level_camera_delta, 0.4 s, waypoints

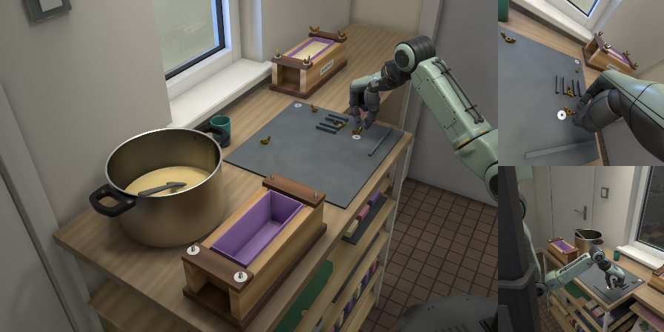R 281 655 1066, 0 100 0, -43 0 90, 6, tips 20 38 148, 21 73 150, 8 53 90, -14 48 80. Base. Camera 703, -3 60 80, 100 4 0

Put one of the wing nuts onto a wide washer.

R500521500500500500499t500500500i500500500m500500500r500500501 B500500500
